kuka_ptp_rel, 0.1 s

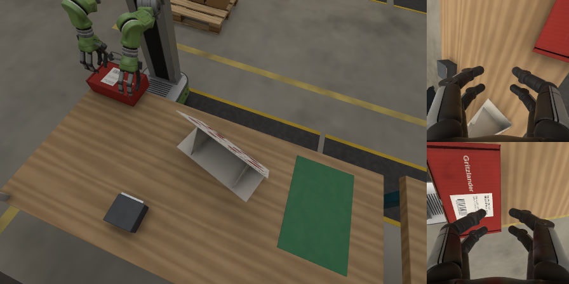R joints -37 28 60 27 41 -134 87, 565 115 993, 21 -1 -98, 98 -4 21, 39, tips 18 -28 147, 18 27 147, -18 28 147, -18 -28 147. L joints 19 -5 91 29 44 -105 28, 631 327 996, 50 -3 -87, -85 -22 -48, 48, tips 19 32 147, 18 -32 147, -18 -32 147, -18 32 147. Torso joints 674. Base. Camera 1092 861 1716, -44 -12 -89, -35 94 4

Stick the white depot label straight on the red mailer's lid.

R: PTP_REL {A1 -2.47, A2 -7.79, A3 7.04, A4 0.64, A5 -3.29, A6 2.27, A7 0.44}
R: GRIP(33.0)
R: SET_thumb({thumb_x 0.0, thumb_y 2.6, thumb_z 0.0})
R: SET_index({index_x 0.0, index_y -2.7, index_z 0.0})
R: SET_middle({middle_x 0.0, middle_y -3.1, middle_z 0.0})
R: SET_ring({ring_x 0.0, ring_y 2.6, ring_z 0.0})
L: PTP_REL {A1 2.78, A2 3.34, A3 -4.19, A4 1.14, A5 2.90, A6 -1.74, A7 -3.09}
L: GRIP(48.1)
SET_torso({t1 1.6})
